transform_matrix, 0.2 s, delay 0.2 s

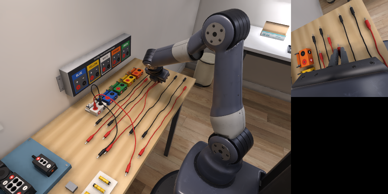R 457 -260 52, 2 -56 -83, -100 5 -6, 10. Base. Camera 146 486 625, 35 -67 -66, -86 -51 7
matrix: -0.074 -0.997 0.024 0.457 -0.824 0.048 -0.565 -0.260 0.562 -0.061 -0.825 0.052; gripper: 0.010
base: 0.000 0.000 0.000

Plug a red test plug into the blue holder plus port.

matrix: -0.186 -0.981 0.056 0.488 -0.936 0.160 -0.312 -0.210 0.298 -0.110 -0.948 0.066; gripper: 0.000
